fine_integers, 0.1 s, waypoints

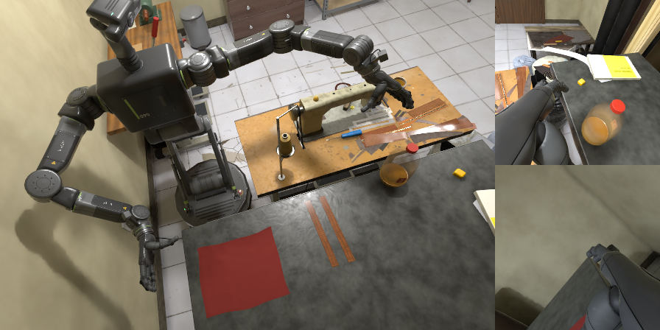R 614 -57 162, 59 81 -1, 81 -59 0, 96, tips 15 -36 107, 21 130 107, 4 130 108, -13 131 104, -30 123 86. L 379 775 287, 67 -22 -71, -11 -97 20, 96, tips 15 36 106, 21 -130 107, 4 -130 108, -13 -131 105, -31 -125 84. Camera 862 275 1039, -51 1 -86, 25 96 -14
61410,-5711,16218,-16634,-8463,-16473,9600,1459,-3614,10677,2117,13005,10681,383,13039,10781,-1269,13073,10434,-3010,12328,8555,37933,77454,28697,27143,-402,10587,9600,1502,3630,10606,2106,-13009,10727,386,-13029,10779,-1272,-13104,10454,-3076,-12487,8358

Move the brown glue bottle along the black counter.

61366,-5728,16207,-16631,-8459,-16480,9600,1447,-3597,10674,2109,12931,10653,386,13013,10797,-1262,13038,10475,-3064,12491,8320,40044,78468,25869,27433,509,10936,9600,1474,3599,10741,2101,-13020,10718,391,-13030,10774,-1261,-12986,10482,-3022,-12422,8437
